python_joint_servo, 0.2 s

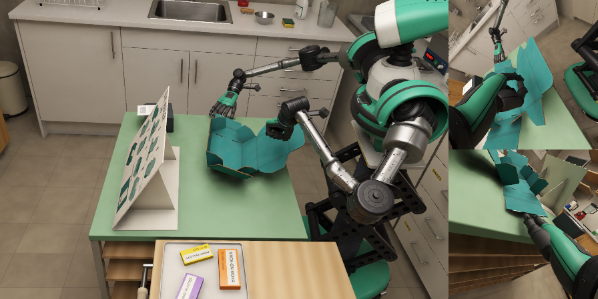R joints 62 49 -76 49 141 -60 -98, 559 -309 764, 9 26 -96, 36 89 27, 29, tips 55 104 74, 27 143 97, 4 153 102, -18 145 97, -40 123 85. L joints 49 54 -41 127 83 -81 -20, 372 111 955, -2 10 -99, -18 98 10, 0, tips 33 -78 94, 29 -110 121, 5 -41 64, -10 -37 59, -22 -37 54. Torso joints 255. Base. Camera 572 1133 1683, -1 -80 -60, -99 -5 9
right.servo_j([1.080, 0.861, -1.330, 0.861, 2.461, -1.047, -1.716])
right.gripper.move(0.029)
right.move_thumb(0.055, 0.104, 0.074)
right.move_index(0.027, 0.143, 0.097)
right.move_middle(0.004, 0.153, 0.102)
right.move_ring(-0.018, 0.145, 0.097)
right.move_little(-0.040, 0.123, 0.085)
left.servo_j([0.850, 0.939, -0.718, 2.219, 1.454, -1.422, -0.346])
left.gripper.move(0.000)
left.move_thumb(0.033, -0.078, 0.094)
left.move_index(0.029, -0.110, 0.121)
left.move_middle(0.005, -0.041, 0.064)
left.move_ring(-0.010, -0.037, 0.059)
left.move_little(-0.022, -0.037, 0.054)
torso.move(0.255)
base.move(0.000, 0.000, 0.000)

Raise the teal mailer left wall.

right.servo_j([1.080, 0.861, -1.329, 0.862, 2.461, -1.047, -1.716])
right.move_little(-0.040, 0.122, 0.085)
left.servo_j([0.946, 0.820, -0.750, 2.018, 1.445, -1.472, -0.431])
left.move_ring(-0.010, -0.038, 0.060)
